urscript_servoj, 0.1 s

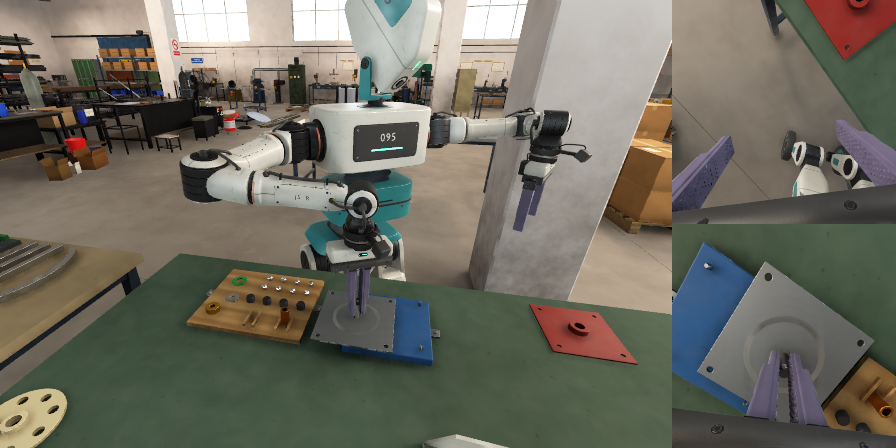R joints 88 52 -96 116 86 -84 74, 403 -211 62, 0 0 -100, -16 -99 0, 11. L joints 99 76 -88 122 -82 99 -109, 361 339 166, 0 1 -100, 43 -91 -1, 128. Torso joints 370. Base. Camera 901 -481 539, -83 36 -43, 40 92 1
servoj([1.5340, 0.9028, -1.6672, 2.0286, 1.4930, -1.4686, 1.2930]) # right
rq_move(232) # right
servoj([1.7329, 1.3339, -1.5301, 2.1255, -1.4352, 1.7233, -1.9001]) # left
rq_move(0) # left
set_torso([0.370])
set_base([0.000, 0.000, 0.0000])

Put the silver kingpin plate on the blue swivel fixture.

servoj([1.5326, 0.8227, -1.6549, 1.9960, 1.4977, -1.4802, 1.3390]) # right
rq_move(255) # right
servoj([1.7314, 1.3374, -1.5309, 2.1256, -1.4363, 1.7212, -1.9035]) # left
set_base([0.000, 0.000, 0.0002])
